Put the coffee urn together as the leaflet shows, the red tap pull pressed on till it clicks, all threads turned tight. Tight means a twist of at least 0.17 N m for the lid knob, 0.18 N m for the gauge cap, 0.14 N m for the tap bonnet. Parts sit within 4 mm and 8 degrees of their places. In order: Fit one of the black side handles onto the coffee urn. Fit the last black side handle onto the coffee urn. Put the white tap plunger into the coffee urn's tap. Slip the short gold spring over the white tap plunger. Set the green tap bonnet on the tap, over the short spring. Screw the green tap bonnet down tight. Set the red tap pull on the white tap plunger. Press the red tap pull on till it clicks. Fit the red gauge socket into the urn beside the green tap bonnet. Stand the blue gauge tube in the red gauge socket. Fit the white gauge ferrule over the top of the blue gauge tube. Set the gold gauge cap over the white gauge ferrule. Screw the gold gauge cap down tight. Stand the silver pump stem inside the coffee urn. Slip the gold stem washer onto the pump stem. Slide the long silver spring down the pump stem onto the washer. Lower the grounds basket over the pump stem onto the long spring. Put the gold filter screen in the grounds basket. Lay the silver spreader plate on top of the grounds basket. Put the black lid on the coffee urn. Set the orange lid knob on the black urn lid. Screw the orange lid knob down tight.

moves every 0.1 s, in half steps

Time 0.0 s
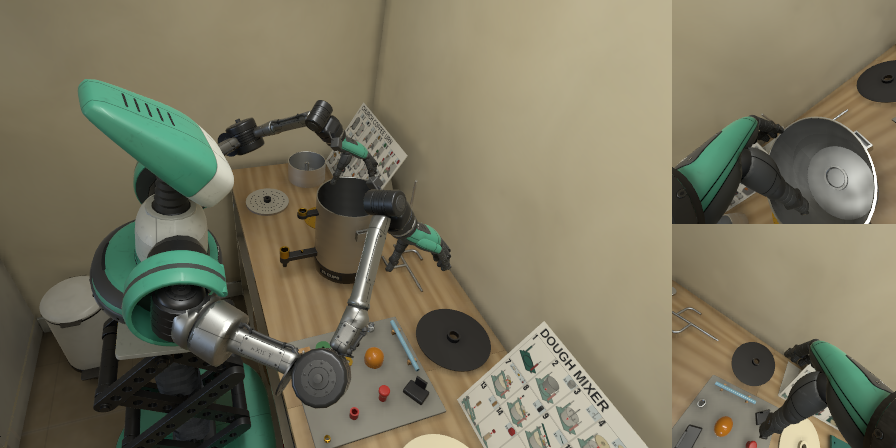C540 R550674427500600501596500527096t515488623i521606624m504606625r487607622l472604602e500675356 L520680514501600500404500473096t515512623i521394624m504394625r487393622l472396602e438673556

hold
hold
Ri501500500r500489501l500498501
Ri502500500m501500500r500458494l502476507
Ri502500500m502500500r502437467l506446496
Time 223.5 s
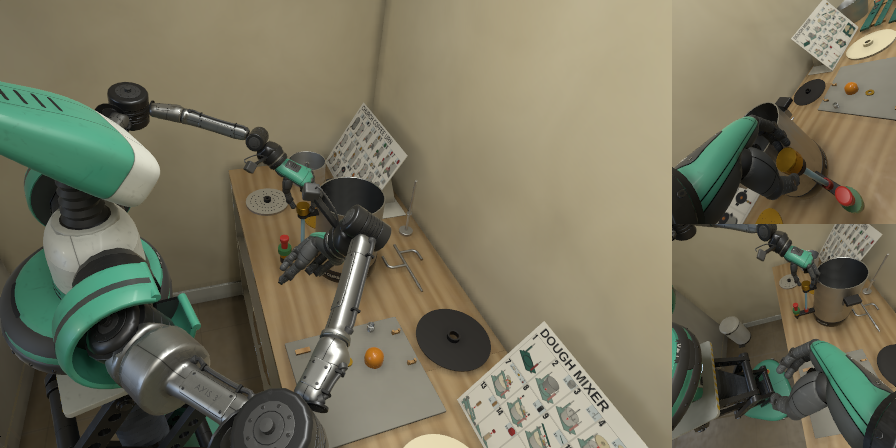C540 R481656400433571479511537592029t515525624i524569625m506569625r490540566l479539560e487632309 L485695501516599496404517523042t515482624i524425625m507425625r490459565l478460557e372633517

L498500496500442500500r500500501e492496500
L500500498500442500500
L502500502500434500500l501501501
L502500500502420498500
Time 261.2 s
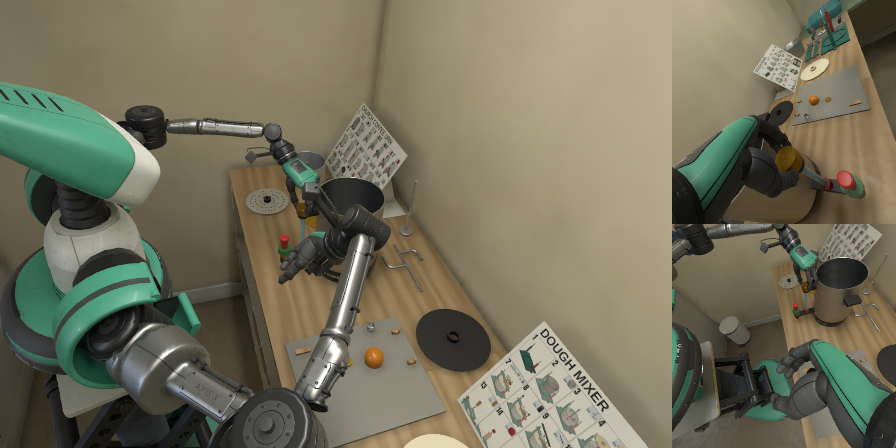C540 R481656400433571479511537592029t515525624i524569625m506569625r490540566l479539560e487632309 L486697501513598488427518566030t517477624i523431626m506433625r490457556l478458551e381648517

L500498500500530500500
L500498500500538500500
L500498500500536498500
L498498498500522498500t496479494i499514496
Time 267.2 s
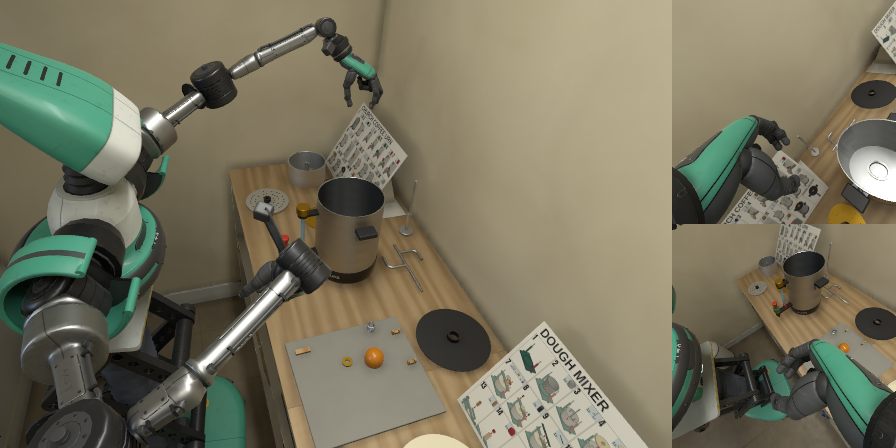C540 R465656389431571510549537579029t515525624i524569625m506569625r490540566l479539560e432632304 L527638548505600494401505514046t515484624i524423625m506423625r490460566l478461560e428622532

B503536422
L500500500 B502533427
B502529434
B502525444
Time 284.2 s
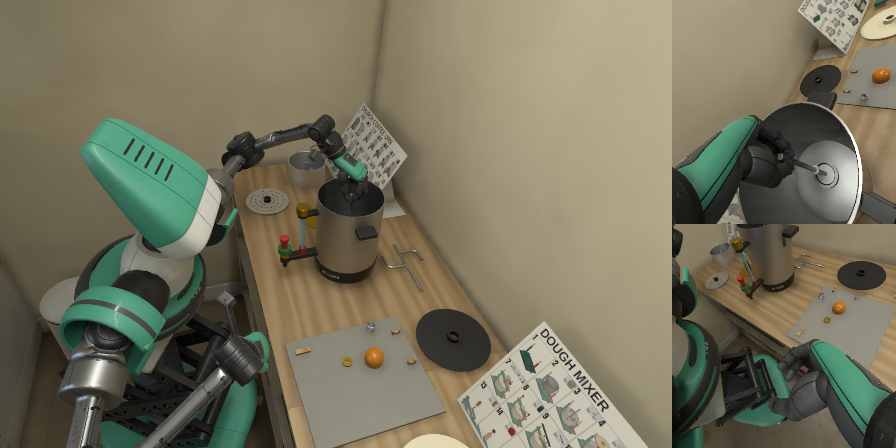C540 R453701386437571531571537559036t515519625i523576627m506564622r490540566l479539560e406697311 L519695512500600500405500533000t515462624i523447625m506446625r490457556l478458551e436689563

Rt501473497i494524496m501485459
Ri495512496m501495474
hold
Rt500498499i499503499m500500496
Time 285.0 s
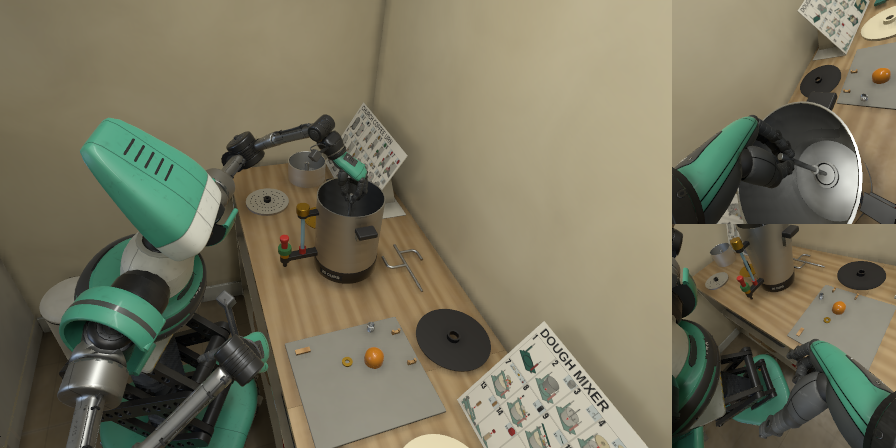C540 R453701386437571531571537559072t515488623i515606624m506544574r490540566l479539560e406697311 L519695512500600500405500533001t515462624i524446625m506445625r490458557l478458552e436689563

Lt500511501i501488501m500488501r500501506l500502504
Lt500510501i500490500m500490501r500501503l500501502
L500498500i499495500m500496500r500500502l500500502
L500488500t500502500i499499500
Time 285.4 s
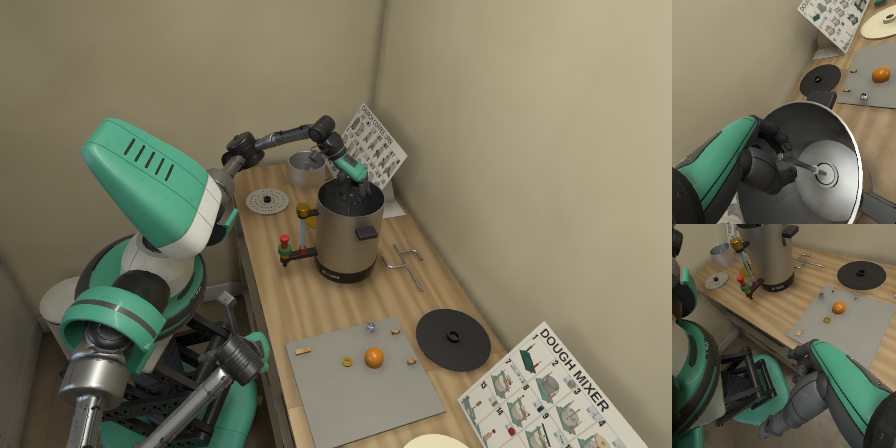C540 R453701386437571531571537559072t515488623i515606624m506544574r490540566l479539560e406697311 L519695513500600500405500533023t515472624i524434625m506433625r490459563l478460556e436689563

L500470500r500500502
L498448500r500500502l500500501
L496428502498500500500
L480428504492500498500r500501501
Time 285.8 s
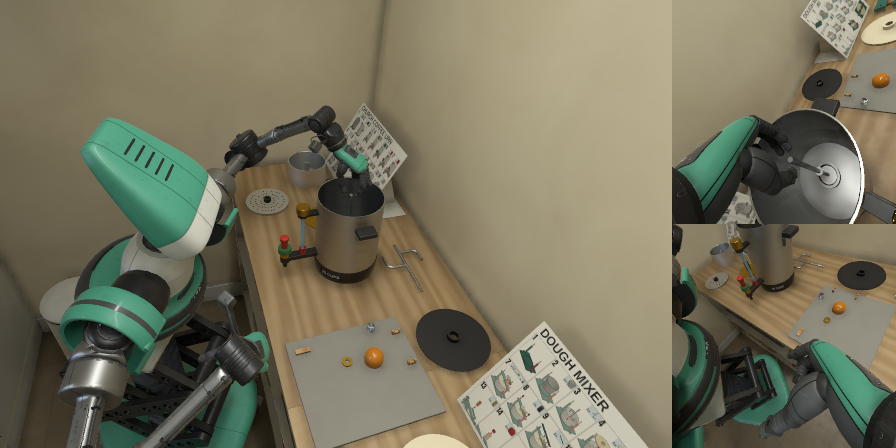C540 R453701386437571531571537559072t515488623i515606624m506544574r490540566l479539560e406697311 L519686513500600499405500533025t515473624i523434626m506433625r490459566l478460559e439686562

L454446510482502496500l501501501
L438470514476502496500
L440486514478502498500
L458496508484500500500
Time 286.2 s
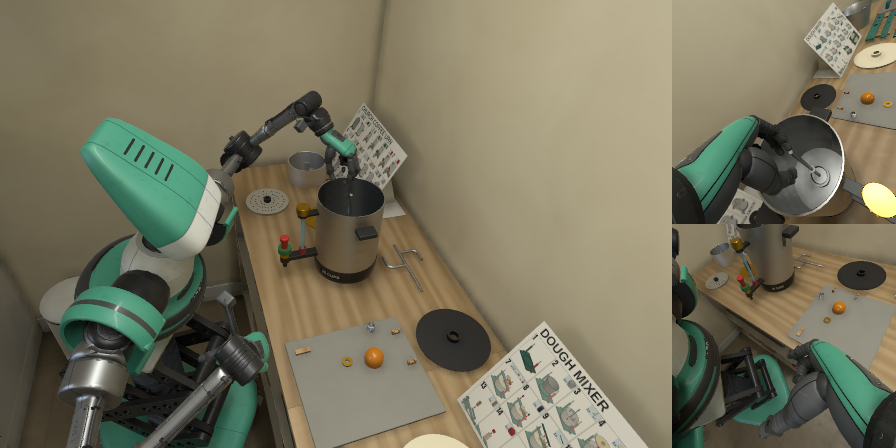C540 R453701386437571531571537559072t515488623i515606624m506544574r490540566l479539560e406697311 L511679514503599487406507533025t515473624i523434626m506433625r490460566l479461560e433690564

hold
hold
hold
hold
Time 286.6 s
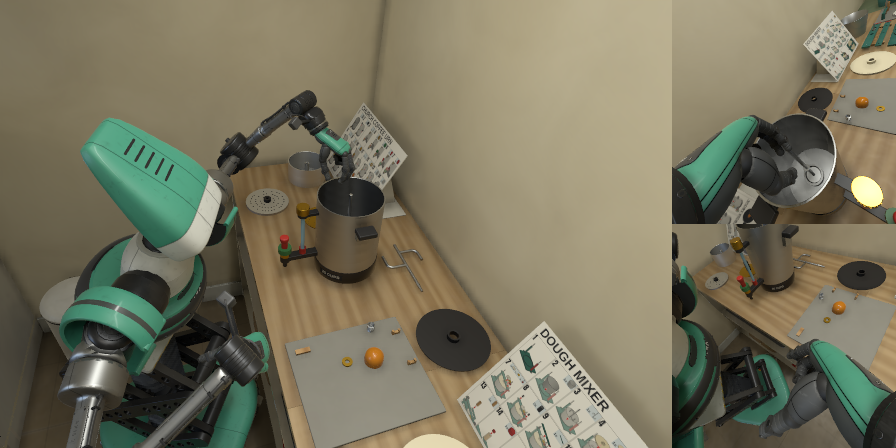C540 R453701386437571531571537559072t515488623i515606624m506544574r490540566l479539560e406697311 L507679514502598482406508533025t515473624i523434626m506433625r490460566l479461560e431691564

hold
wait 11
B500500501
B500502508
B501505521
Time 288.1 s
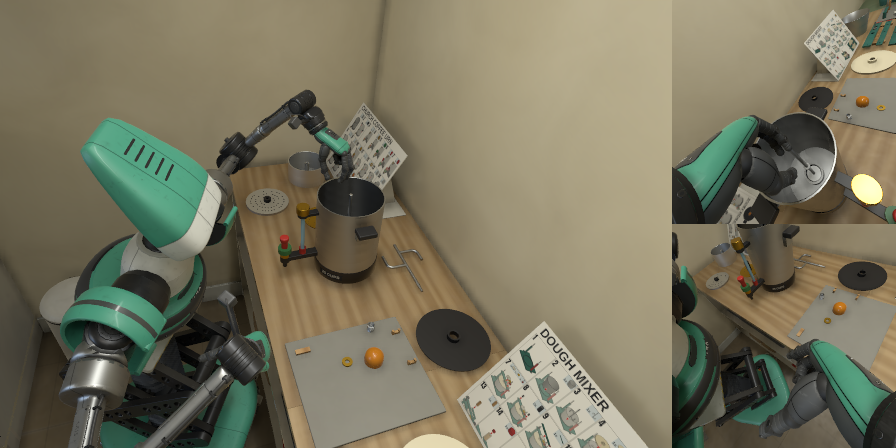C540 R453701387437571530571537560072t515488623i515606624m506544574r490540566l479539560e407697311 L506678516502598483405508531025t515473624i523434626m506433625r490460566l479461560e430691565

B501508538
B502511552
B502514564
B502516572
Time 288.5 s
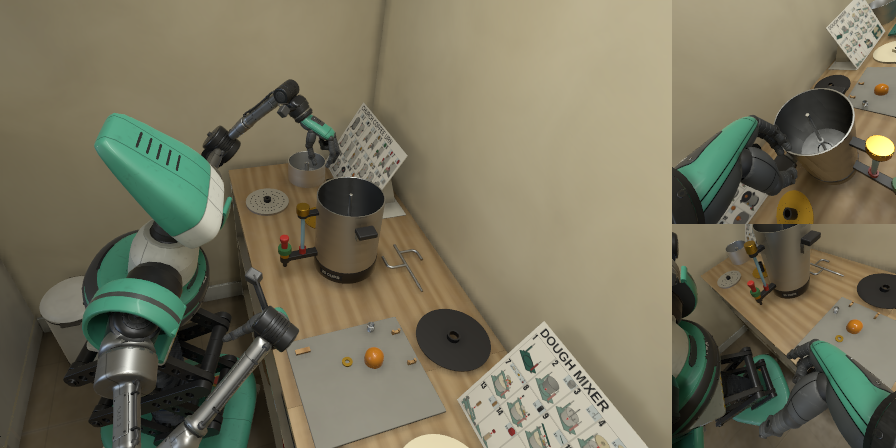C540 R462701403433571520561537570072t515488623i515606624m506544574r490540566l479539560e425697319 L495679538505598483402508517025t515473624i523434626m506433625r490460566l479461560e415691573

B501517577
B502517578
B502516575
B502514568
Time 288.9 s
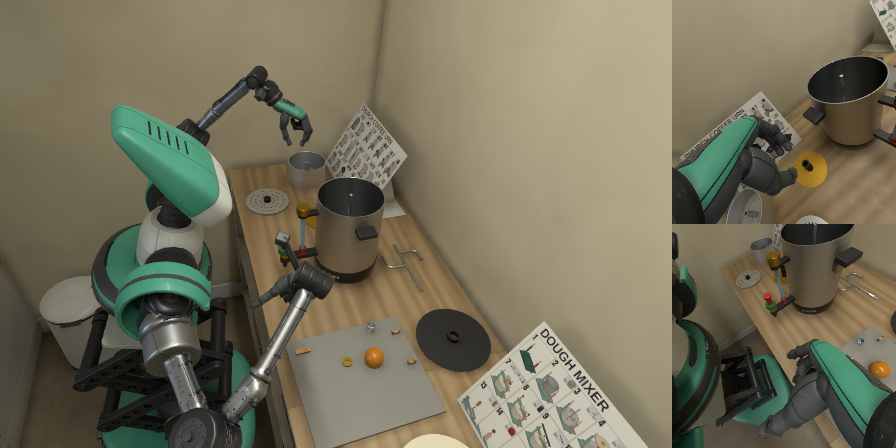C540 R471701427430571505544537581072t515488623i515606624m506544574r490540566l479539560e452697337 L474679566509598484400508496025t515473624i523434626m506433625r490460566l479461560e388691583

B501512557
B501509544
B501506529
B501503514
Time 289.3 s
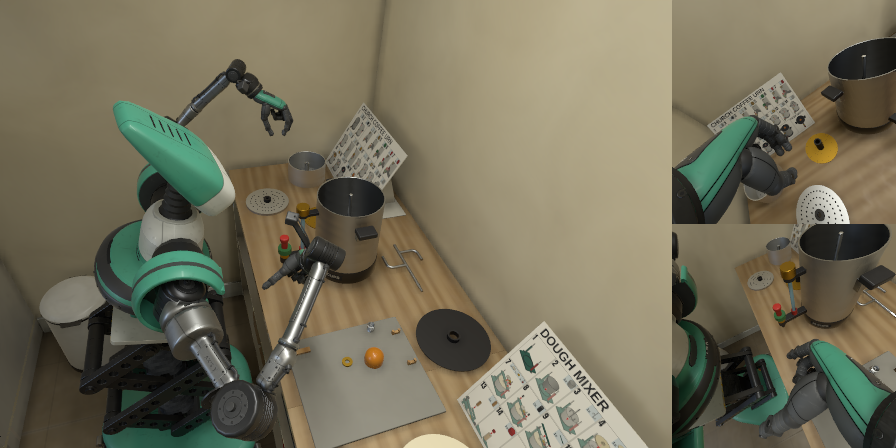C540 R473701440430571497535537586072t515488623i515606624m506544574r490540566l479539560e466697351 L460679578510598485402508484025t515473624i523434626m506433625r490460566l479461560e371691586

hold
hold
hold
hold
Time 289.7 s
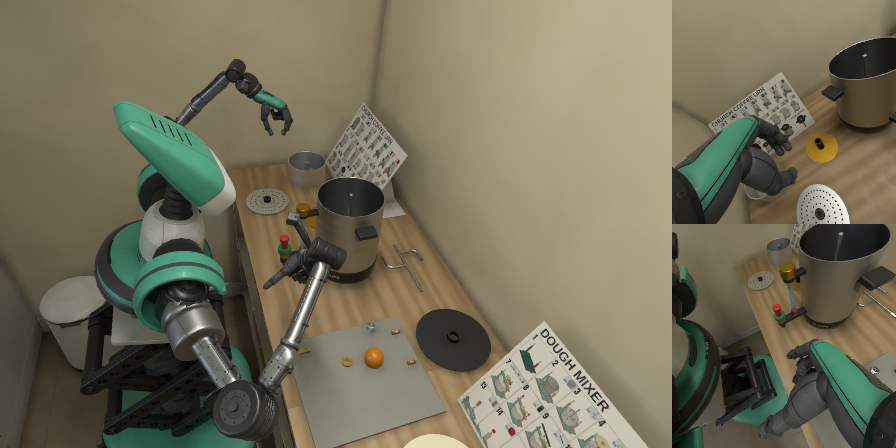C540 R473701439430571498535537586072t515488623i515606624m506544574r490540566l479539560e467697351 L461679578510598486402508484025t515473624i523434626m506433625r490460566l479461560e370691586

hold
hold
hold
hold
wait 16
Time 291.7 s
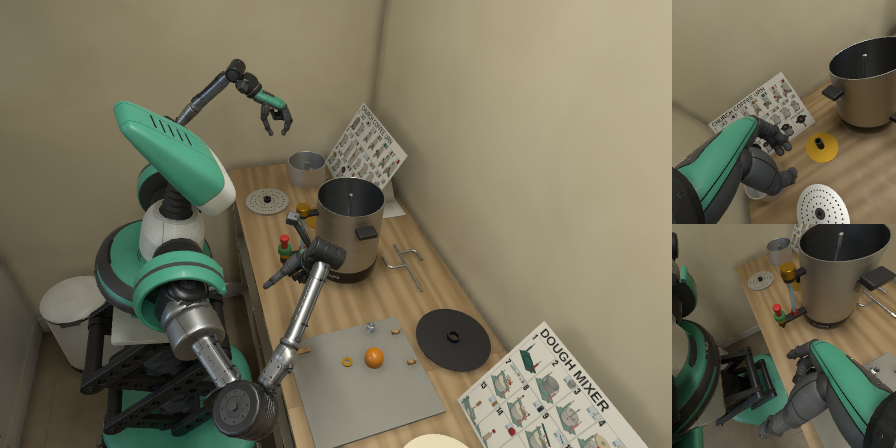C540 R473701439430571498535537586072t515488623i515606624m506544574r490540566l479539560e467697351 L460679578510598486402508484025t515473624i523434626m506433625r490460566l479461560e370691586

R510508496504492496500t500508502i500498501 L488520494496500496500
R524520490508484490500t500514502i500493502 L478540490492500494500
R540534484512472484500t500515500i500489502 L470552488490502492500
R550542478514466480500t500512495i500488501 L472546488492502492500
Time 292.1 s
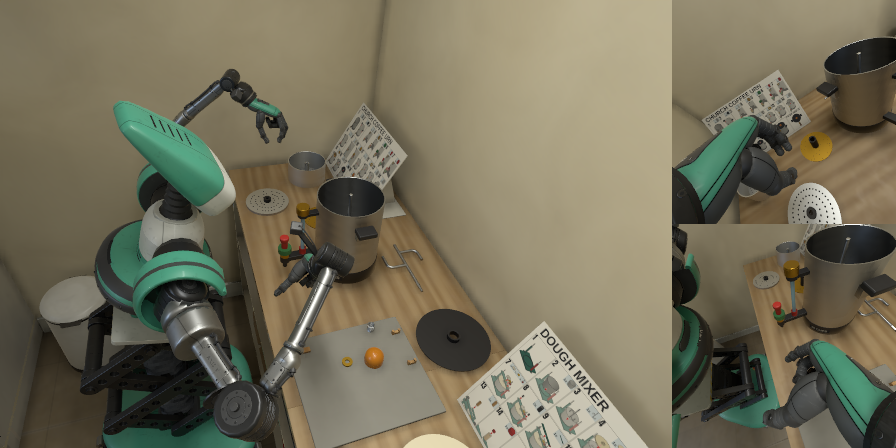C540 R479706437436577493526530592052t516503624i515596626m506544574r490540566l479539560e467698351 L456686576514597481402511485025t515473624i523434626m506433625r490460566l479461560e363696584

R560550474518458476500t499510488i499489495 L482530490
R566554472520456474500t500511484i499491491
R568556470520454474500t501509488i501490484
R568556470520454474500t500505493i501490487 L502500500498500500500
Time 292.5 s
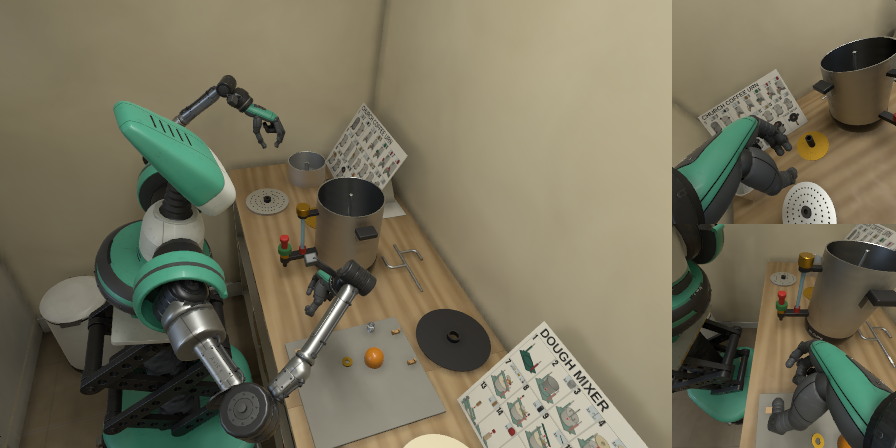C540 R493717431454588487500514599031t516516608i516580613m506544574r490540566l479539560e468702353 L455689575515597480402512485025t515473624i523434626m506433625r490460566l479461560e358699581

R566556470520454472500t500503498i501492492
R564554470520454472500t500503499i500497497
R564554470520454472500i500498499 L498498500
R562556470520454472500t500502499i500498499l500500499
